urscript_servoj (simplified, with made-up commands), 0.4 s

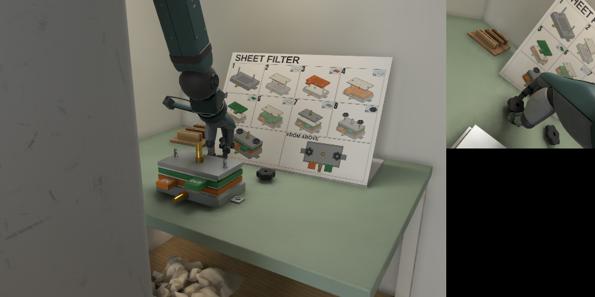R joints 68 75 81 -14 8, 311 -579 35, 8 2 -100, 26 -96 0, 21, tips 15 22 124, 15 72 125, 6 43 69. Torso joints 867. Base. Camera -379 14 361, 71 -63 -32, -67 -75 -2
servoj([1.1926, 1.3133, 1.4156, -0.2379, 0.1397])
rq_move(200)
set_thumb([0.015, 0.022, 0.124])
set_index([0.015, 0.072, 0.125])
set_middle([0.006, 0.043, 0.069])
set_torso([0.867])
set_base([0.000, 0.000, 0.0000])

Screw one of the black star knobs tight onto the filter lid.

servoj([1.1499, 1.0492, 1.7569, -0.3138, 0.1406])
rq_move(238)
set_thumb([0.015, 0.030, 0.123])
set_index([0.016, 0.064, 0.124])
set_middle([0.006, 0.043, 0.065])
set_base([0.000, 0.000, -0.0006])
